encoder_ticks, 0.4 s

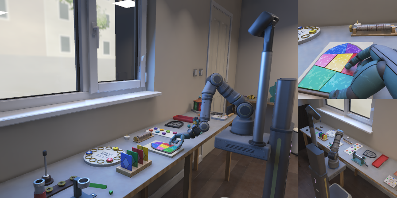R joints -19 42 31 132 15 -53 39, 358 364 35, 9 78 -61, 99 -11 0, 32, tips 13 9 104, 12 69 105, 6 37 61. Torso joints 484. Base. Camera -244 1458 524, 58 -80 -16, -80 -59 2
1831,2523,2402,3544,2224,1446,2493,32,13,9,104,12,69,105,6,37,61,484,0,0,2048

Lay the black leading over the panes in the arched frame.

1980,2357,2432,3593,2106,1581,2589,40,13,4,104,12,75,105,6,36,63,484,0,0,2048
